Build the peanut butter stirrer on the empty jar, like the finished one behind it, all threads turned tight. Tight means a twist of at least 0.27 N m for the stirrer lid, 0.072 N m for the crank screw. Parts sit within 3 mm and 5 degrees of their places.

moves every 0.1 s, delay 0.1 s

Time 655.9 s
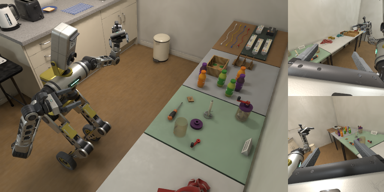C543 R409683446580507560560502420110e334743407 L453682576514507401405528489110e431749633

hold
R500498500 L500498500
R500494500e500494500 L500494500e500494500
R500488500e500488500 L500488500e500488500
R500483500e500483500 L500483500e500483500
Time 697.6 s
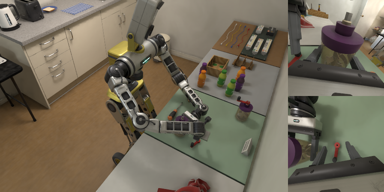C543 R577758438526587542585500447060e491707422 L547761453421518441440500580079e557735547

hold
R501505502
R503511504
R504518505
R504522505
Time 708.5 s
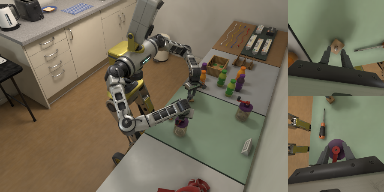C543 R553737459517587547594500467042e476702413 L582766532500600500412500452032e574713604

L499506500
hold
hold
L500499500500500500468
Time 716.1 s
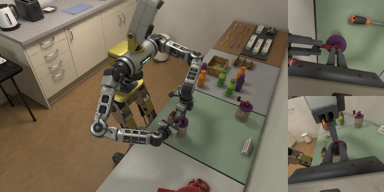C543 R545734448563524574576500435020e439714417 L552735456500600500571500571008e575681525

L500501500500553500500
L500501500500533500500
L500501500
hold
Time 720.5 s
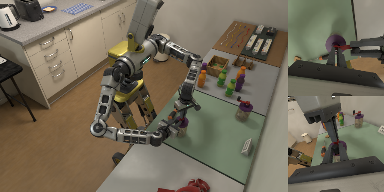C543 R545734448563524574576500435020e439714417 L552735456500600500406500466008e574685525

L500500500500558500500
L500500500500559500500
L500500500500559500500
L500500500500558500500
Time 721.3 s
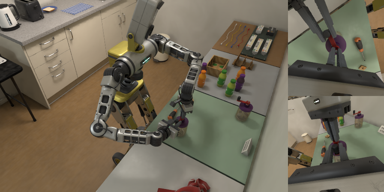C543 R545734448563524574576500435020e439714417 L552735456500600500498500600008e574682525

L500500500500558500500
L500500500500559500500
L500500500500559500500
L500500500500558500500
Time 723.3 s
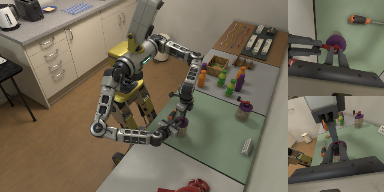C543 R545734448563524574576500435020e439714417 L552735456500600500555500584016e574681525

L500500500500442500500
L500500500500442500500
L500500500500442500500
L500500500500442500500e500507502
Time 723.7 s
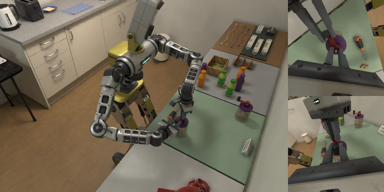C543 R545734448563525574576500435020e439714417 L552735456500600500459500591016e574682524

L500500500500441500500
L499500500500441500500
L499500500500442500500
L500500500500442500500
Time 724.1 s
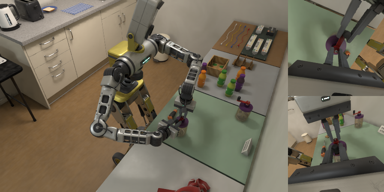C543 R545734448563524574576500435020e439714417 L552735456500600500407500536016e574684524

L500500500500441500500
L500500500500441499500
L500500500500442499500
L500500500500442500500
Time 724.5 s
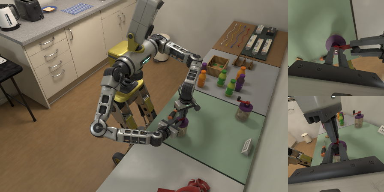C543 R545734448563524574576500435020e439714417 L552735456500600500420500440016e574685524

L500500500500442500500
L500500500500441500500
L500500500500441500500
L500500500500446500484
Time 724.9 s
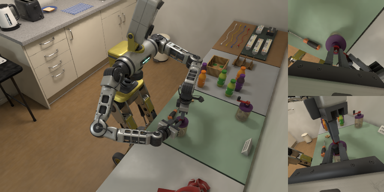C543 R545734448563524574576500435020e439714417 L552735456500600500496500400016e573687524

L500500500500467500500
L500500500500488500500
hold
L500500500500504500500
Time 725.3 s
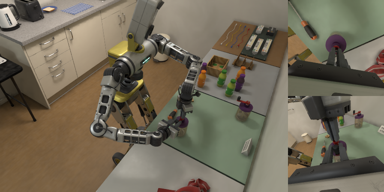C543 R545734448563524574576500435020e439714417 L552735456500600500527500404008e573688524

L500500500500525500500
L500500500500547500500
L500500500500557500500
L500500500500559500500
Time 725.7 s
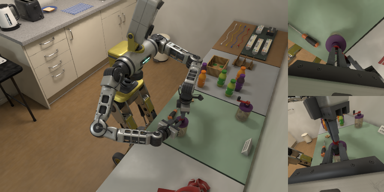C543 R545734448563524574576500435020e439714417 L552735456500600500479500402008e574687524

L500500501500559500500
L500500501500558500500
L500500500500558500500
L500500500500558500500
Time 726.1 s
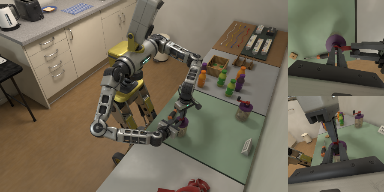C543 R545734448563524574576500435020e439714417 L552735456500600500410500456008e574685525

L500500500500558500500e500500500
L500500500500559500500
L500500500500559500500
L500500500500558500500
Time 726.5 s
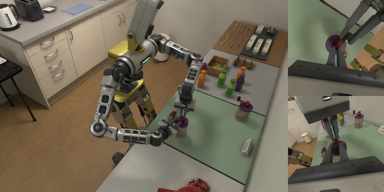C543 R545734448563524574576500435020e439714417 L552735456500600500415500552008e574683525

L500500499500558500500
L500500499500559500500
L500500500500559500500
L500500500500558500500
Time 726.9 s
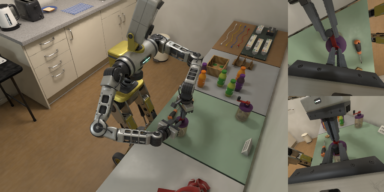C543 R545734448563524574576500435020e439714417 L552735456500600500476500597008e574682525

L500500500500558500500
L500500500500559500500
L500500500500559500500
L500500500500558500500
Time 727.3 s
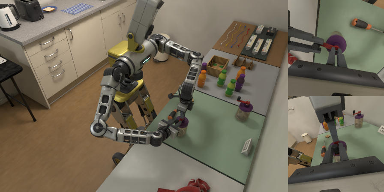C543 R545734448563524574576500435020e439714417 L552735456500600500561500579008e574681525

L500500500500558500500
L500500500500555500500
L500500500500534500500
hold
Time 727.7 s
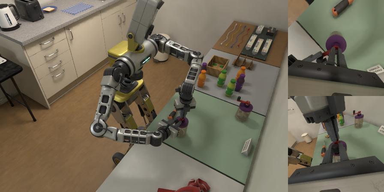C543 R545734448563524574576500435020e439714417 L552735456500600500599500510008e574680525

L500500500500502500500
hold
hold
L500500500500500500510
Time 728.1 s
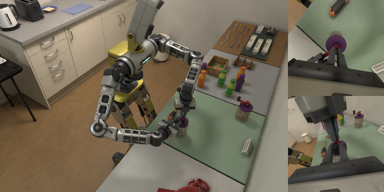C543 R545734448563524574576500435020e439714417 L552735456500600500600500506008e574680525

L500500500500500500508
L500500500500496500500
L500500500500475500500
L500500500500453500500
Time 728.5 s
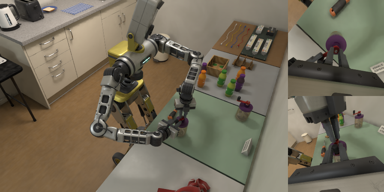C543 R545734448563524574576500435020e439714417 L552735456500600500599500514016e574680525

L500500500500444500500e500506501
L500500500500442500500
L500500500500441500500
L500500500500441500500
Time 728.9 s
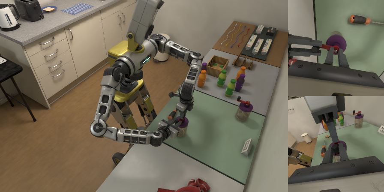C543 R545734448563525574576500435020e439714417 L552735456500600500555500583016e574682525

L500500500500442500500
L500500500500442500500
L500500500500441500500
L500500500500441500500
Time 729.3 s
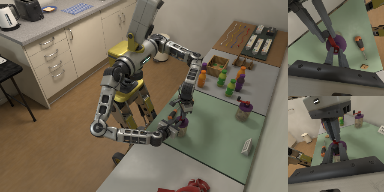C543 R545734448563524574576500435020e439714417 L552735456500600500470500595016e574682525

L500500500500442500500
L500500500500442500500
L500500500500441500500
L499500500500441500500
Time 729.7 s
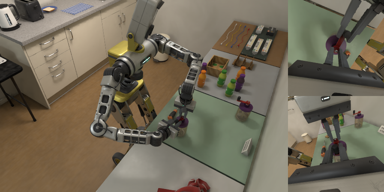C543 R545734448563524574576500435020e439714417 L552735456500600500407500536016e574683525

L499500500500442500500
L500500500500442500500
L500500501500442500500
L500500501500441500500
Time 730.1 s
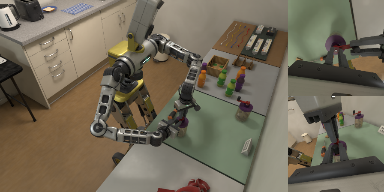C543 R545734448563524574576500435020e439714417 L552735456500600500414500450016e574684525

L500500500500441500500e498508498
L500500499500442500500
L500500500500442500500
L500500500500446500484
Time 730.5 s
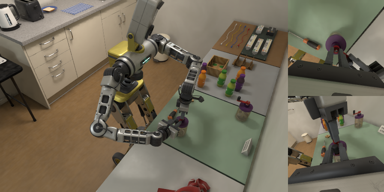C543 R545734448563524574576500435020e439714417 L552735456500600500485500401016e574687525

L500500500501466500500
L500500500501488500500
hold
L500500500500504500500
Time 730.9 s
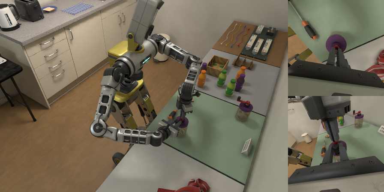C543 R545734448563524574576500435020e439714417 L551735456500600500526500404008e573688524

L500500500500525500500
L500500500500547500500
L501500500500557500500
L500500500499558500500
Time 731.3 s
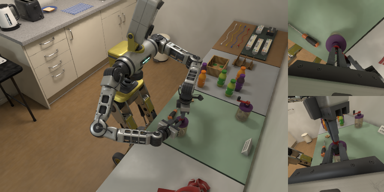C543 R545734448563524574576500435020e439714417 L551735456500600500478500402008e573687524

L500500500499558500500
L500500500500559500500
L500500500500559500500
L500500500500558500500
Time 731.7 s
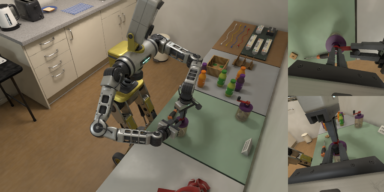C543 R545734448563524574576500435020e439714417 L552735456500600500410500456008e574685525

L500500500500558500500
L500500500500559500500
L500500500500559500500
L500500500500558500500
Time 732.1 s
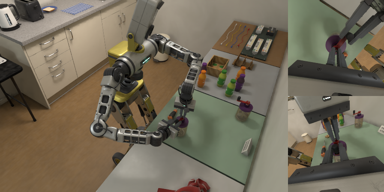C543 R545734448563524574576500435020e439714417 L552735456500600500409500542008e574683525

L500500500500558500500
L500500500500559500500
L500500500500559500500
L500500500500558500500
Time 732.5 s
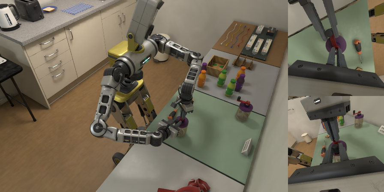C543 R545734448563524574576500435020e439714417 L552735456500600500476500597008e574682525

L500500500500558500500
L500500500500559500500
L500500500501559500500
L500500500501558500500
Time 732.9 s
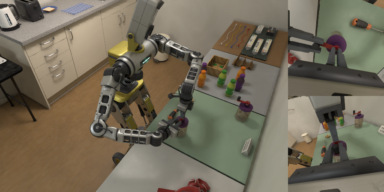C543 R545734448563524574576500435020e439714417 L552735456500600500569500572008e574680525

L499500500500558500500
L500500500500555500500
L500500500500534500500
L500500500500512500500
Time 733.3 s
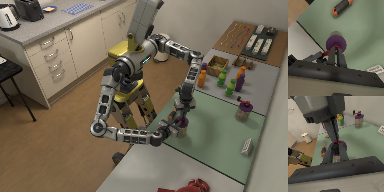C543 R545734448563524574576500435020e439714417 L552735456500600500599500510008e574680525

hold
hold
L500500500500499500510
L500500500500499500508
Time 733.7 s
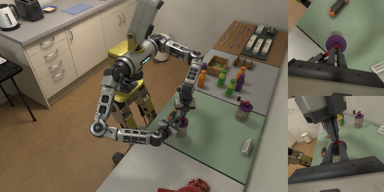C543 R545734448563525574576500435020e439714417 L552735456500600500600500506018e574680525

L500500500500496500500
L500500500500476500500
L500500500500453500500e500506501
L500500500500443500500
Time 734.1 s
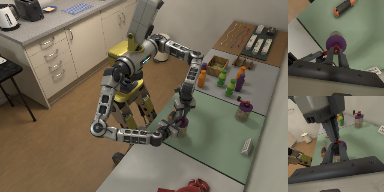C543 R545734448563524574576500435020e439714417 L552735456500600500595500532016e574680525

L500500500500442500500
L500500500500442500500
L500500500500442500500
L500500500500441500500
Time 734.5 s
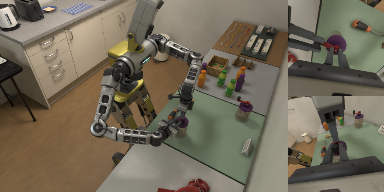C543 R545734448563524574576500435020e439714417 L552735456500600500535500594016e574682525

L500500500500441500500
L500500500500442500500
L500500500500442500500
L500500500500441500500
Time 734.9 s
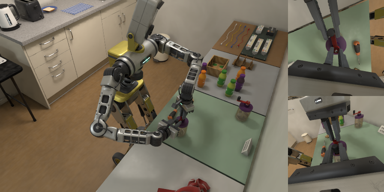C543 R545734448563524574576500435020e439714417 L552735456500600500449500586016e574682525

L500500500500441500500
L500500500500442500500
L500500500500442500500
L500500500500442499500
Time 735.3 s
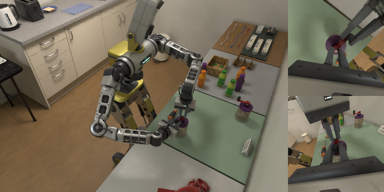C543 R545734448563524574576500435020e439714417 L552735456500600500400500503016e574684525

L500500500500441499500
L499500500500441500500
L499500500500442500500e499506500
L500500500500442500500
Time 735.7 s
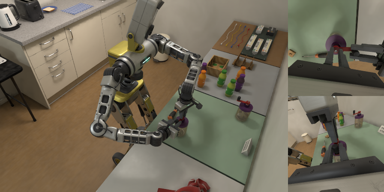C543 R545734448563524574576500435020e439714417 L552735456500600500427500432016e574684525

L500500500500442500500
L500500500500441500500
L500500500500445500484
L500500500500467500500
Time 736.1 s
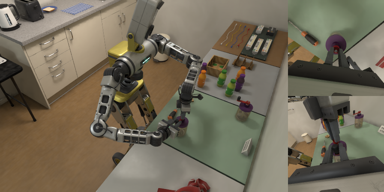C543 R545734448563524574576500435020e439714417 L552735456500600500507500400016e574687525

L500500500500489500500
hold
L500500500500504500500
L500500500500525500500
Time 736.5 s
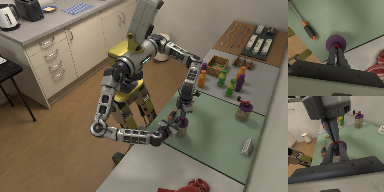C543 R545734448563525574576500435020e439714417 L552735456500600500524500403008e574687525

L500500500500547500500
L500500500500556500500
L500500500500558500500
L500500500500559500500
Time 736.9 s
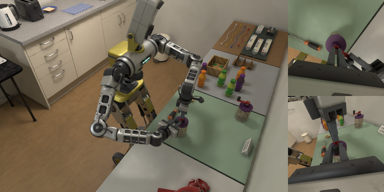C543 R545734448563524574576500435020e439714417 L551735456500600500457500409008e574686525

L500500500500559500500
L500500500500558500500
L500500500500558500500
L500500500500558500500
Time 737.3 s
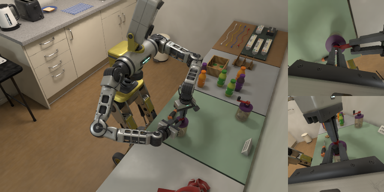C543 R545734448563524574576500435020e439714417 L552735456500600500403500476008e574684525

L500500500500559500500
L500500500500559500500
L500500500500558500500
L500500500500558500500
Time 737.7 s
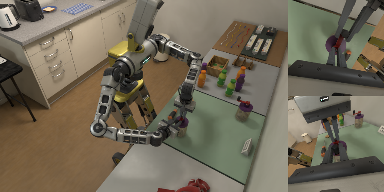C543 R545734448563524574576500435020e439714417 L552735456500600500421500561008e574682525

L500500500500559500500
L500500500500559500500
L500500500500558500500
L500500500500558500500
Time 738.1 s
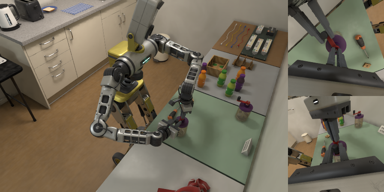C543 R545734448563524574576500435020e439714417 L552735456500600500498500600008e574681525

L500500500500559500500
L500500500500559500500e500501500
L500500500501558500500
L500500500501558500500
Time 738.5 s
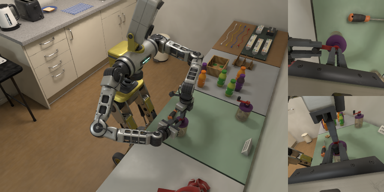C543 R545734448563524574576500435020e439714417 L552735456500600500577500564008e575681525

L500500500500555500500
L500500500500534500500
L500500500500511500500
L500500500500502500500
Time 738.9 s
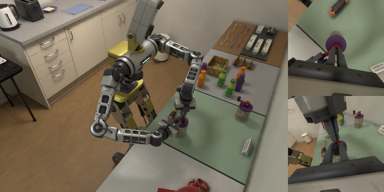C543 R545734448563524574576500435020e439714417 L552735456500600500600500507008e574680524

hold
hold
L500500500500500500510
L500500500500500500508
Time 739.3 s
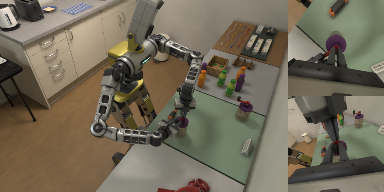C543 R545734448563524574576500435020e439714417 L552735456500600500600500506009e574680524

hold
hold
L500500500500496500500
L500500500500475500500
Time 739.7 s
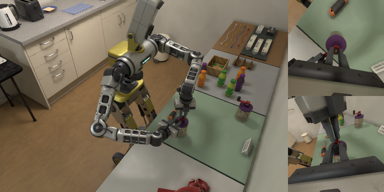C543 R545734448563524574576500435020e439714417 L552735456500600500600500507016e574680524

L500500500500453500500
L500499500500443500500
L500499500500442500500
L500500500500442500500
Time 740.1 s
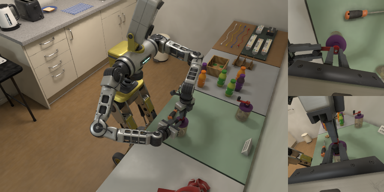C543 R545734448563524574576500435020e439714417 L552735456500600500572500569016e574680524

L500501500500441500500
L500500500500441500500e500506501
L499500500500442500500
L500500500500442500500
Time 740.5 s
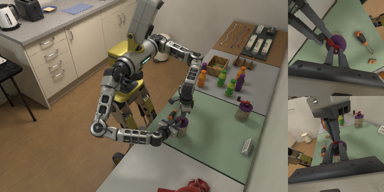C543 R545734448563524574576500435020e439714417 L552735456500600500491500600016e574682525

L500500500500441500500
L500500501500441500500
L500500501500442500500
L500500500500442500500
